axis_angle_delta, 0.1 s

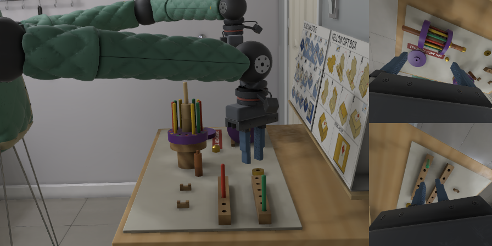R 819 -547 149, 0 1 -100, -86 -52 0, 25. L 864 56 242, 0 0 -100, 0 -100 0, 110. Camera 646 -1591 509, 2 97 -26, 100 -4 -5

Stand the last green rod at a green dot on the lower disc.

right position: 1.6 -2.6 -0.8; rotation: -0.33 -0.01 0.94 1.2
left position: 0.0 0.0 0.0; rotation: -0.83 0.24 -0.50 0.1
